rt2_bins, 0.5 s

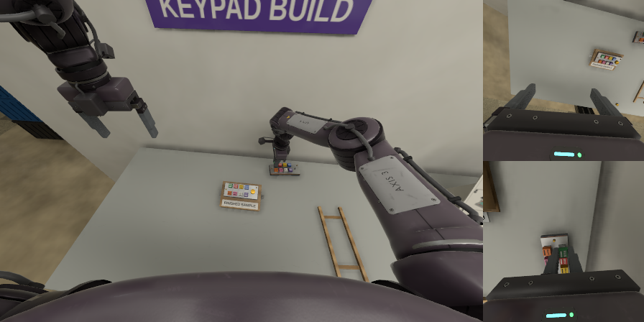R 635 -173 50, 0 0 -100, 100 0 0, 17. L 432 276 431, 0 0 -100, 0 -100 0, 110. Base. Head 0 51. Camera 133 1 695, 62 0 -78, 0 -100 0

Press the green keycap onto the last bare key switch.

0 126 127 127 128 128 128 255 128 128 128 128 128 128 0 128 128 128 128 128
